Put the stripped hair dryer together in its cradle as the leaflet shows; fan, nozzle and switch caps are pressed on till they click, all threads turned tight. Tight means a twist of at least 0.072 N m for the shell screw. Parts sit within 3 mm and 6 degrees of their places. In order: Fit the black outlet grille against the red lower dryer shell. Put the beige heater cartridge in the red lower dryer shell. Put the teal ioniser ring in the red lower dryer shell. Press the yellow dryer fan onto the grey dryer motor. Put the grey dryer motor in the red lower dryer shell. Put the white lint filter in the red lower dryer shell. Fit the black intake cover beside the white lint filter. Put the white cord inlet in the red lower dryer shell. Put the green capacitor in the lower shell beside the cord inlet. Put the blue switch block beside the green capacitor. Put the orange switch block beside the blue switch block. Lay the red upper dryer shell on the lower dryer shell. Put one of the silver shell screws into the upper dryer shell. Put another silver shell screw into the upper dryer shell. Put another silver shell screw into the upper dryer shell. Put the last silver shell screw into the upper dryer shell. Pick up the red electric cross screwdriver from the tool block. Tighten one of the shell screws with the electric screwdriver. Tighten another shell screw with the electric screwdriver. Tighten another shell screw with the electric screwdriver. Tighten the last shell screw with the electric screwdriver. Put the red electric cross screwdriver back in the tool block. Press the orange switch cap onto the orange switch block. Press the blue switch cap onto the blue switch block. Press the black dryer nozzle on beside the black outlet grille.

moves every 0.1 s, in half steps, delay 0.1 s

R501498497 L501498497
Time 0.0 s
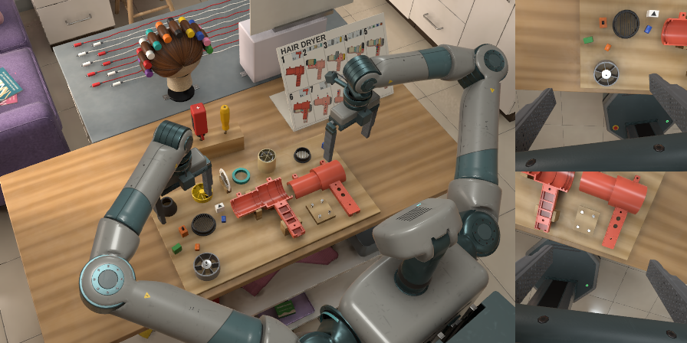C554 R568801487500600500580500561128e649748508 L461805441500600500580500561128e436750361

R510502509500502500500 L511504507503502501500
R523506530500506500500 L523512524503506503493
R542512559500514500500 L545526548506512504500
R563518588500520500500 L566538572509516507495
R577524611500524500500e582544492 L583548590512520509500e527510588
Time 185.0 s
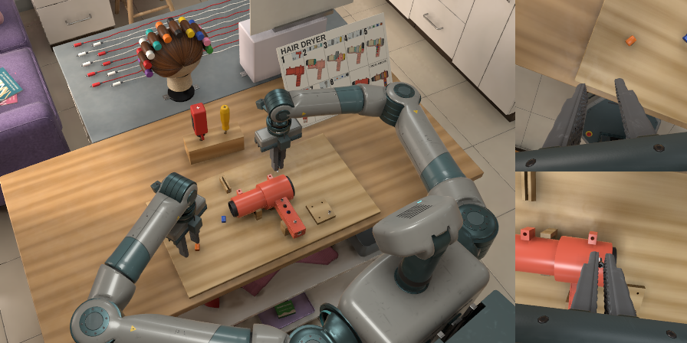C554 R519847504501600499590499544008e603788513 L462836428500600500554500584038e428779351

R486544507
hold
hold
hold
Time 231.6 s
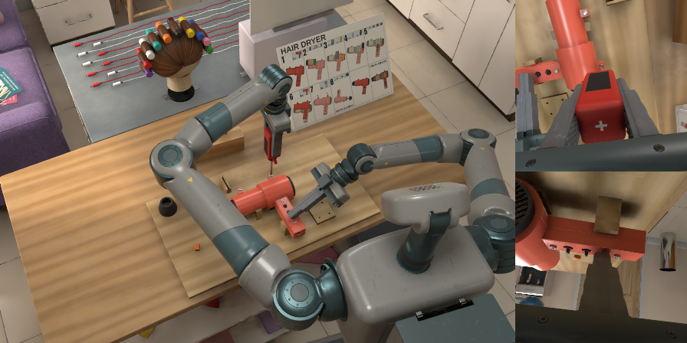C554 R532856465427558464544500410000e665819500 L518824504500600500462500593042e458769446

L501470497
L499454496
L485444488
L467440478500502500500
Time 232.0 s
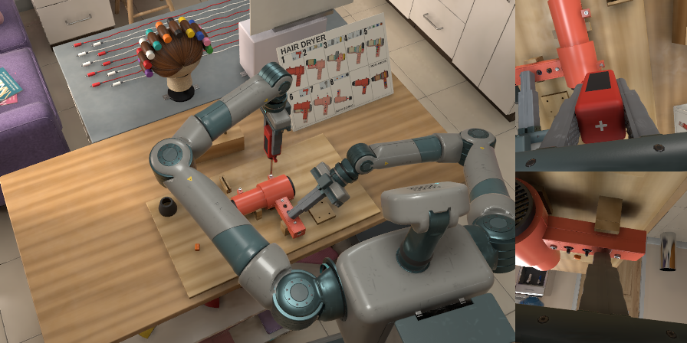C554 R532856465427558464544500410000e665819500 L518820504500600500462500592042e458766446

L433454460500504500500
L403472443500506500500
L385488433500508500500
L386500430499508498500
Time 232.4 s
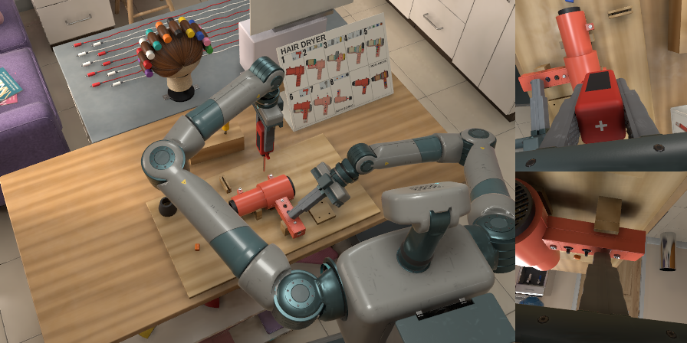C554 R532856465427558464544500410000e665819500 L508814499500600500463500593042e449765437

L413516446
L445528464500504500500
L475526483
hold
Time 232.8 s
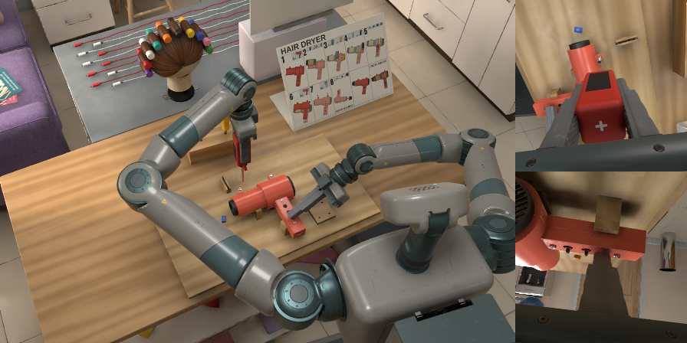C554 R532856465427558464544500410000e665819500 L495817491501600500466500594042e441768427

hold
L501500497
hold
hold
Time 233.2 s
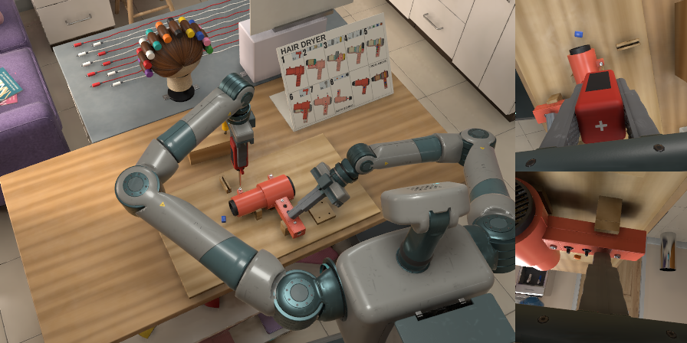C554 R532856465427558464544500410000e665819500 L494818490500600500467500594042e441769427

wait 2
L502506499
L500518500
L499526498
L499526498
